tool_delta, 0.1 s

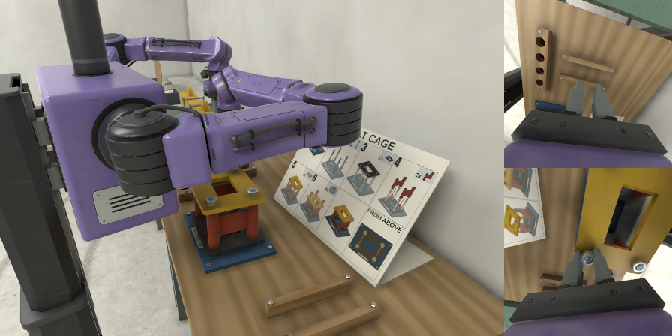R -54 370 802, 0 100 0, -71 0 -70, 23. L -111 326 1098, 0 100 0, 89 0 45, 20. Base. Camera 538, 0 43 90, 100 1 0

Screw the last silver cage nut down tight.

R499500500500500487477 L500500500 B500500500
